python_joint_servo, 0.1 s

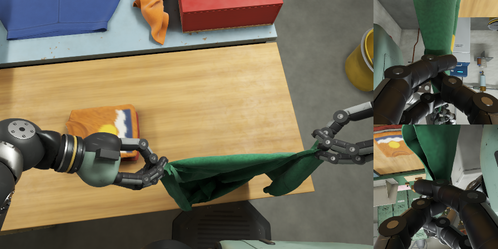R joints 123 58 -77 132 -40 50 24, 301 -23 492, -19 74 -65, -98 -18 9, 0, tips 0 4 141, 23 -13 140, 0 16 152, -23 -13 140. L joints 130 102 -82 136 -83 68 -29, 264 267 407, -3 -78 -62, 100 -2 -1, 0, tips 0 4 143, 23 12 140, 0 -11 150, -23 12 140. Torso joints 705. Base. Camera 196 211 913, 30 0 -95, 3 -100 1
right.servo_j([2.154, 1.017, -1.348, 2.297, -0.704, 0.876, 0.413])
right.gripper.move(0.000)
right.move_thumb(0.000, 0.004, 0.141)
right.move_index(0.023, -0.013, 0.140)
right.move_middle(0.000, 0.016, 0.152)
right.move_ring(-0.023, -0.013, 0.140)
left.servo_j([2.266, 1.785, -1.431, 2.371, -1.450, 1.183, -0.503])
left.gripper.move(0.000)
left.move_thumb(0.000, 0.004, 0.143)
left.move_index(0.023, 0.012, 0.140)
left.move_middle(0.000, -0.011, 0.150)
left.move_ring(-0.023, 0.012, 0.140)
torso.move(0.705)
base.move(0.000, 0.000, 0.000)

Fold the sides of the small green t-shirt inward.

right.servo_j([2.141, 0.997, -1.385, 2.304, -0.732, 0.837, 0.360])
right.move_thumb(0.000, 0.019, 0.130)
right.move_middle(0.000, -0.015, 0.139)
left.servo_j([2.119, 1.797, -1.380, 2.379, -1.411, 1.130, -0.593])
left.move_thumb(0.000, -0.017, 0.129)
left.move_middle(0.000, 0.014, 0.138)
left.move_ring(-0.023, 0.011, 0.139)
